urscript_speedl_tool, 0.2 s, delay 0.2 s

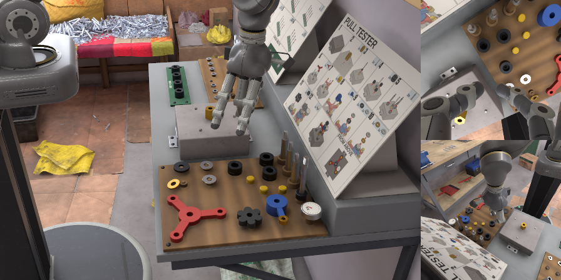R 87 556 986, -3 100 -3, -42 -4 -91, 18, tips 0 -23 175, 30 120 161, 0 18 177, -30 123 158. Camera 716, 0 55 84, 100 0 0

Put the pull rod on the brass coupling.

speedl(in_tool([0.184, 0.144, -0.033, -0.03, 0.04, -0.76]), a=5)
rq_move(220)
set_thumb([0.000, 0.000, 0.000])
set_index([0.000, 0.000, 0.000])
set_middle([0.000, 0.000, 0.000])
set_ring([0.000, 0.000, 0.000])
